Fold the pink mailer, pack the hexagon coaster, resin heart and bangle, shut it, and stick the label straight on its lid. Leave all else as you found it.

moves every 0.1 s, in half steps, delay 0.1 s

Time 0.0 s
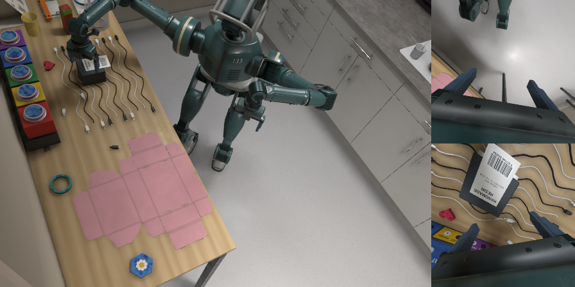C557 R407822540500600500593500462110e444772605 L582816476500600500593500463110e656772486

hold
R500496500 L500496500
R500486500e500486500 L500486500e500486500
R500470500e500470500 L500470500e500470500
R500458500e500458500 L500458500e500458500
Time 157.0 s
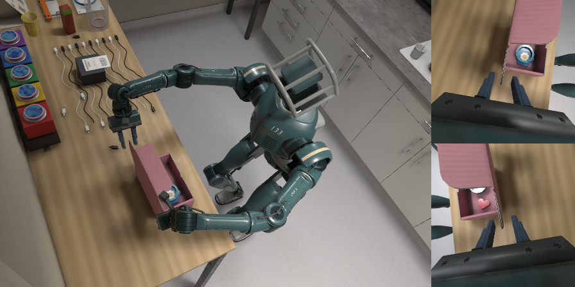C557 R467813436519587454412495453036e514785506 L505814371474587543589504546036e592783361

hold
hold
hold
hold
L499498498
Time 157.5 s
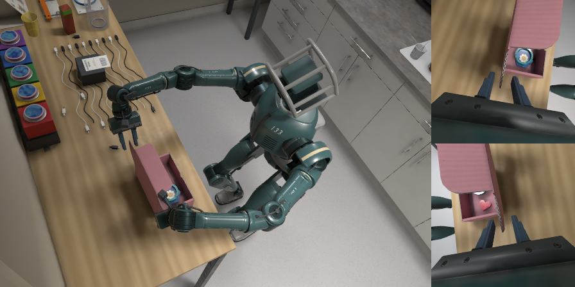C557 R468813436521587455412497453036e514785505 L505814372474587543588503547036e592783361

hold
L497500500
hold
hold
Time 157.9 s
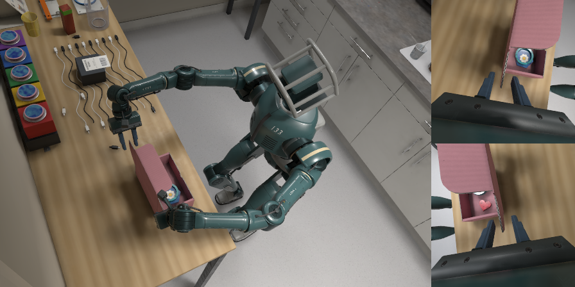C557 R468813436521587455412497453036e514785505 L505814371474587543588503547036e591783362

R500500500500500500464 L500500500500500500464
hold
hold
hold
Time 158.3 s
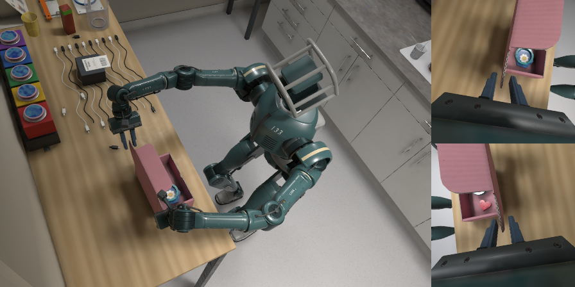C557 R468813436521587455412497453019e514785505 L505814371474587543588503547023e591783362

hold
hold
hold
L500500500
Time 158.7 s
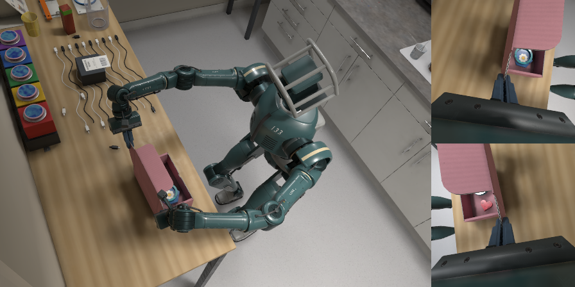C557 R468813436521587455412497453002e514785505 L505814371475587543588503547002e591783362

R500500500500502500500
R504500502500514500500 L504500502499488498500
R511500507502528499500 L511500507499474498500
R520502510502546499500 L517500512500456497500
R527502509502560499500e492506590 L521500517502440499500
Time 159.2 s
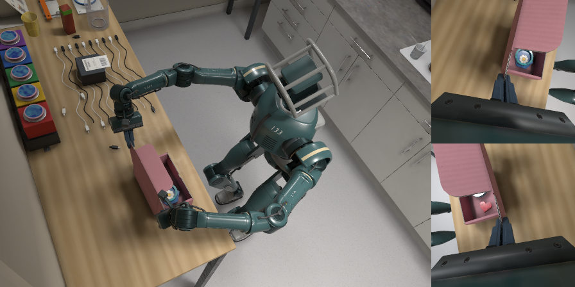C557 R469813436516587453407497463002e513786511 L506814372471587540584503555002e595783359

R532504505502572499500 L520500522502428499500e565476467
R534504501503580498500 L518502526503420498500e551464480
R533504497503584498500 L515502532503414498500
R532506492502584499500 L510504533502414499500
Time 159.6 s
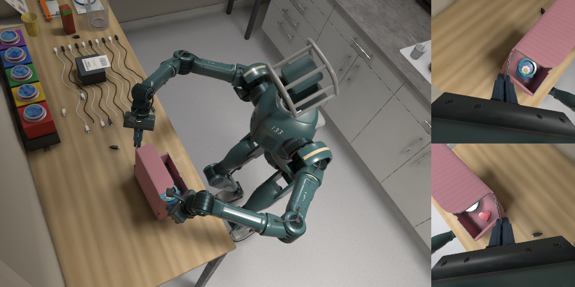C557 R475813437491586450401498513002e513786529 L510814376454586522546502589002e608779351

R531506488498584501500 L507504535501416502500
R529508485498584504500 L503506533501418504500
R528508483497580505500 L500506533501422507500
R523510487492562509500 L502508529500438510500
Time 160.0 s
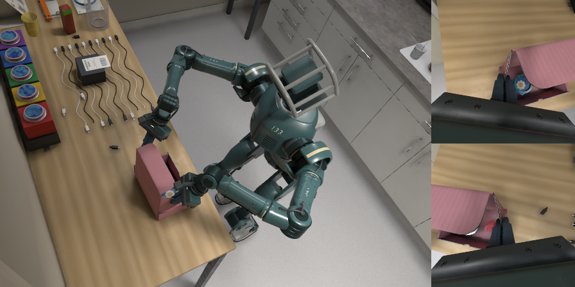C557 R482813434462584462427499569002e513781529 L512814383447584490485502599002e608771354

R521512494490542513500 L504512522497456515500
R520518502488526520500 L514516517492474522500
R520522510485512527500 L520522512487488528500
R523530513483504536500 L524528511482496535500
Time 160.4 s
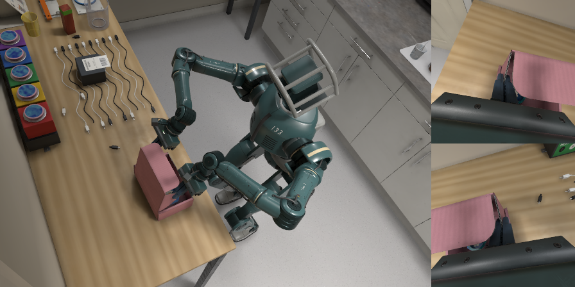C557 R487815433442576470455501589002e513780524 L513816389443576468452501588002e602767358

R524534517479502542500 L527534512480498539500e501514494
R522538516478502543500 L524538511478498543500e487518500
R518536514479504542500 L520538510478498540500e476530501
R513530507483504531500e498504481 L515530506485500532500e475534504
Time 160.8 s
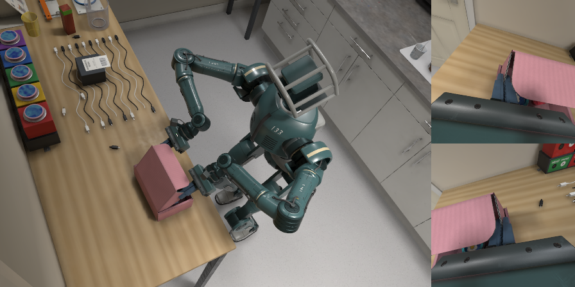C557 R493822436423550460455502589002e512787529 L519823392424550458451499587002e602770357

R513522500489502521500e505446461 L509522505492500522500e476514511
R510518500492500516500e520386431 L507516505492498516500e468474530
R501514504495502514500e533374418 L505512506493500513500e461448548
R498510507497502510500e537404428 L502508503495502509500e467444552
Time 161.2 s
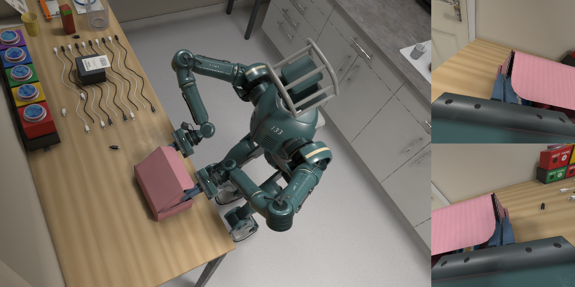C557 R496827436415529456455503589002e514777521 L521828393416529454451498587002e596772361

R495506507499502506500e529444449 L501504502497500505500e478460540
R495502504500504503500e513478475 Le490482520
hold
L500498497501500502500
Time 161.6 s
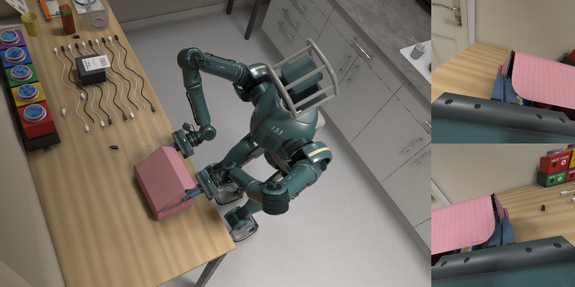C557 R496829437414524455454502589002e519764510 L522830393415524453452499588002e591764369

hold
hold
hold
L500498500501498502540
L500498500501498502540
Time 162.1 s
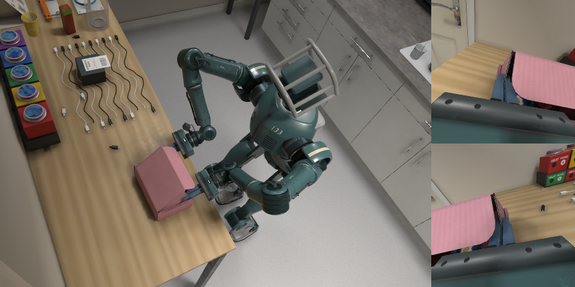C557 R496828437414524455455503589002e519763510 L522830393415524454452498588002e591764369

L500500500500500500540
L500500500500500500540
L500500500500500500540
L500500500500500500536
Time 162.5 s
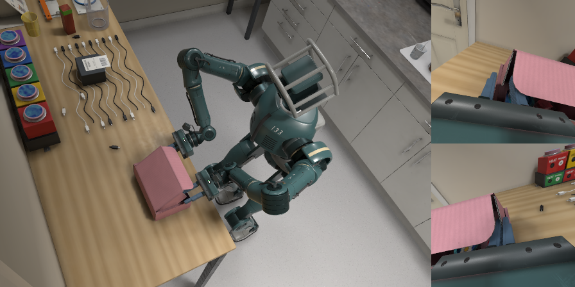C557 R495828437413524457456502590002e519764510 L522829393415524454452498588032e591764368

hold
hold
hold
hold
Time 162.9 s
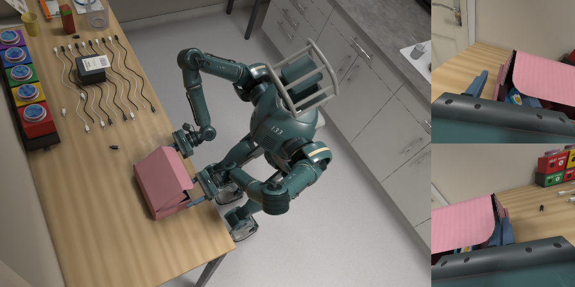C557 R495828437413524457456502590002e519764510 L522829393415524454452498588068e591764368

L513496507
L537490522
L557488511500502490500e523474494
L566496474499506473500e572458466
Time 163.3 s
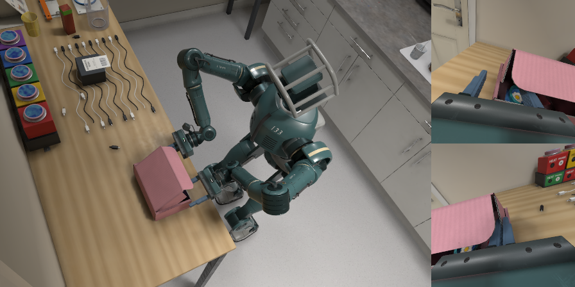C557 R495828437413524457456502590002e519764510 L526828395415524454452498588068e592764368

L562492446497512451500e631452438
L554478445494522434500e664434453
L538456468491532431500e649424492
L516440500489536437500e598444512
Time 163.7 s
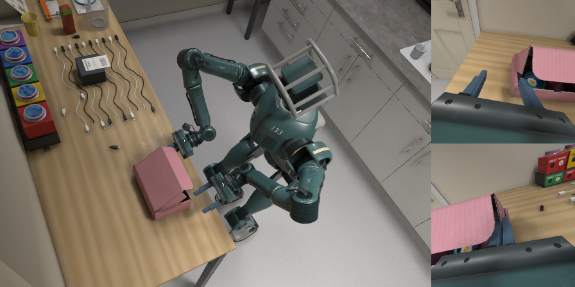C557 R495828437413524457456502590002e519764510 L538826386423550460463516591068e616753359

L500434520487536444500e547470511
L489436529488540446500e509488508
L477448536494546444500e473498508
L465460543498554443500
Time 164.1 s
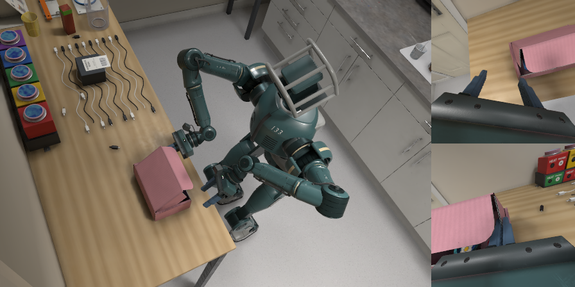C557 R495828437413524457456502590002e519764510 L539812388441576472499534594068e629745361

L450474547504560444500
L435486551510564444500
L433492550514562446500
L439492543513554455500
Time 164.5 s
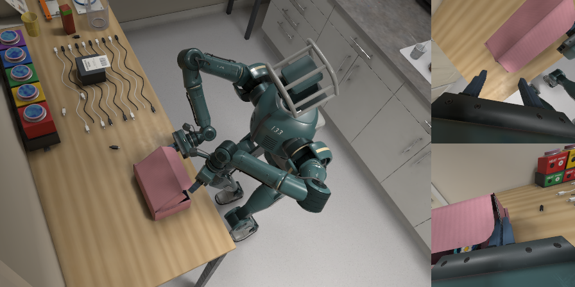C557 R496828437413524457456502590002e519764510 L529805398470595493550522584068e612747366

L444492536512548460500
L449496532512544463500
L457510529510540467500
L469524525507532474500
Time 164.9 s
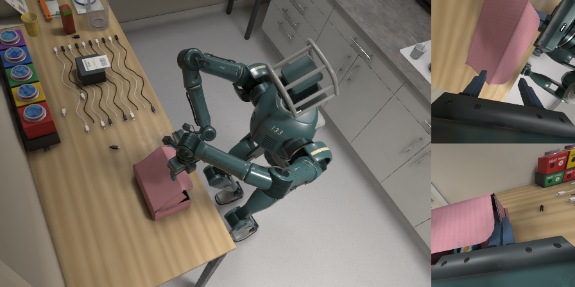C557 R496828437413524457456502590002e519764510 L517804407503600507580493559068e587755380

L487540515505518486500
L502550506500506497500
L508552501
L507544502
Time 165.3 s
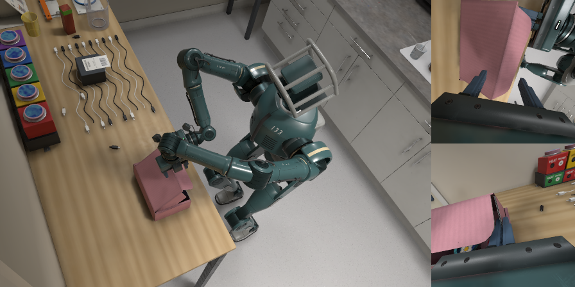C557 R495828437413524457456502590002e519764510 L514812411517598509587481546068e578763388

L504524502500500500500
hold
L500508500
hold
R500498500500500500532
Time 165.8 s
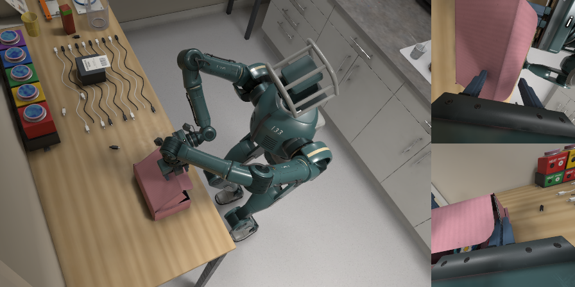C557 R496829437413524457456502590002e519764510 L515817412516598508587482546068e578764386

hold
hold
hold
hold
